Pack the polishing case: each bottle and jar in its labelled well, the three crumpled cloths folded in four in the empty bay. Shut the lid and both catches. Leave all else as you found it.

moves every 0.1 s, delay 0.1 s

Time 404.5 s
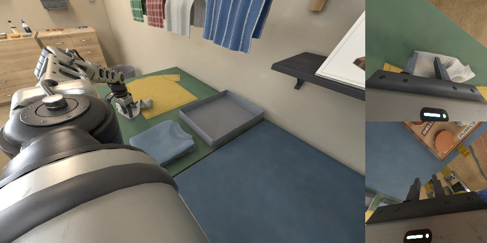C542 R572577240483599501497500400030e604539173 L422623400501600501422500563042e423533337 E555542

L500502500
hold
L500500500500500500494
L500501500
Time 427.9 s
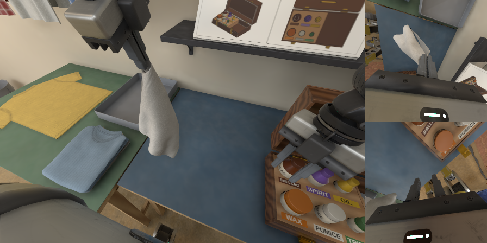C548 R553576283486599491555500416030e617537246 L477534321513593535531463587002e399495299 E520548

L502499502499490497500
L502500503499487496500
L502500504499485495500
L502500505499483494500
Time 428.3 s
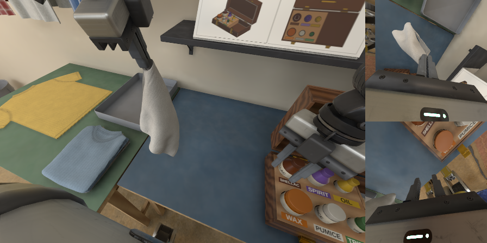C548 R553576283486599491555500416030e617537246 L477533322512592536514462592002e400493299 E520548

L502500505498482494500
L502500504498482495500
L502500504499482495500
L502500504499483494500e504494499
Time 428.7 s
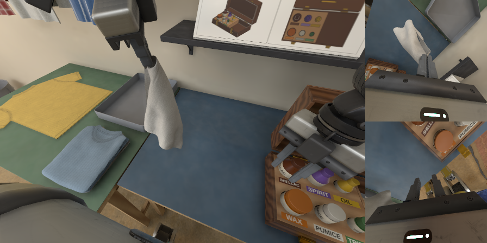C548 R553576283486599491555500416030e617537246 L478533324510592537486464592002e401492300 E520548

L502500504499483494500e504494498
L502500504499482494500e505495500
L502500505498482495500e505496501
L502500505498482495500e505495501
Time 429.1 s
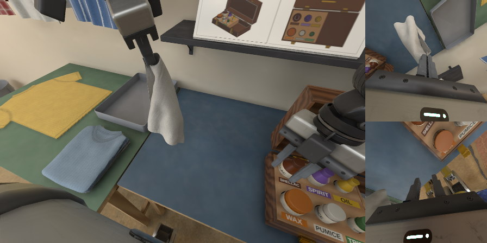C548 R553576283486599491555500416030e617537246 L479534326508592538459468585002e403490299 E520548

L502500504499482494500
L502500503499483494500
L502500504499483494500
L502500504499482494500
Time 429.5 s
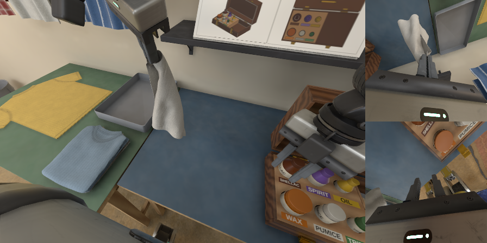C548 R553576283486599491555500416030e617537246 L480534328505592538435475572002e405488300 E520548

L502500504499482494500
L501501503500483494500
L501501503500483494500e504494498
L502500503500482494500
